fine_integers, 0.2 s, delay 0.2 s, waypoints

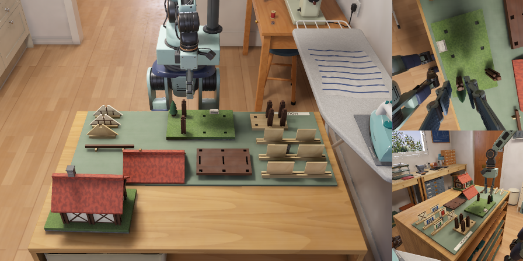R 351 46 152, 1 1 -100, 100 1 1, 32. Base. Camera 1633 98 1069, -75 -2 -66, -2 100 0
35104,4582,15216,22067,22308,228,3154,0,0,0

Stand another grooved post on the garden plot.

35145,4614,15146,22158,22280,245,3154,-4,2368,-2
